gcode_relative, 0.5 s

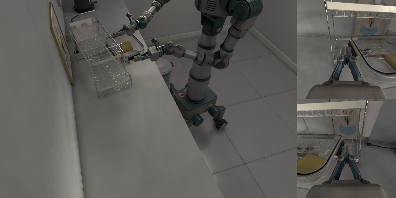R 508 -345 942, 99 12 -8, 12 -99 1, 0. L 506 -52 942, 99 -14 -7, -14 -99 0, 0. Base. Camera 964 899 1778, -33 -57 -75, -87 50 0

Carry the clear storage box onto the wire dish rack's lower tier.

T1 G91 G1 X80.5 Y0.3 Z-1.5
T2 G91 G1 X79.7 Y-0.4 Z-0.5
